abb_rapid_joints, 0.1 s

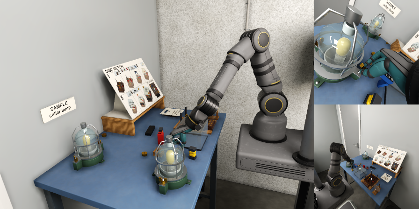R joints -4 14 42 128 -81 26 118, 389 270 76, 0 21 -98, 100 -1 0, 2, tips 13 30 105, 13 51 106, 5 37 57. Torso joints 537. Base. Camera 143 957 532, 40 -85 -33, -91 -40 -6
MoveAbsJ [-4.4,14.2,42.0,128.1,-81.0,26.4,118.4], vmax, fine, tool0;
g_MoveTo 1.6;
Set_thumb [13.3,29.8,104.6];
Set_index [13.5,51.2,106.1];
Set_middle [5.3,36.8,57.0];
Set_torso [537.2];
Set_base [0.0,0.0,0.0];

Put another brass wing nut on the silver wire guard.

MoveAbsJ [-4.9,14.8,41.6,128.3,-82.7,26.5,120.1], vmax, fine, tool0;
g_MoveTo 0.1;
Set_thumb [13.8,35.8,103.1];
Set_index [14.0,44.5,103.9];
Set_middle [5.2,36.6,57.6];
